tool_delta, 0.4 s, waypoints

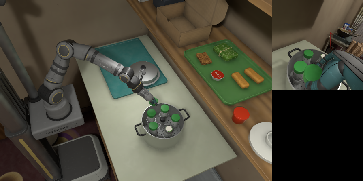R 85 948 735, 36 90 24, 55 0 -83, 27, tips 13 12 104, 12 66 105, 5 38 53. Base. Camera 1952, 0 76 65, 100 1 0

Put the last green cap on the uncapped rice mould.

R492631499495501511485t501514498i501486498m500500500 B500500500
